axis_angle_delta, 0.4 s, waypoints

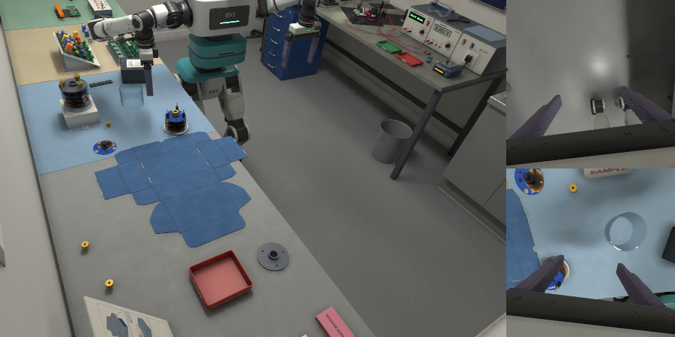R 311 -447 144, 0 1 -100, -96 28 0, 114. L 490 155 234, 0 0 -100, 0 -100 0, 128. Base. Camera 1612 -833 948, -59 44 -68, 51 85 11

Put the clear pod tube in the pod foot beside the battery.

right position: -9.9 -5.1 -2.7; rotation: -0.25 0.96 -0.16 0.2
left position: 0.0 0.0 0.0
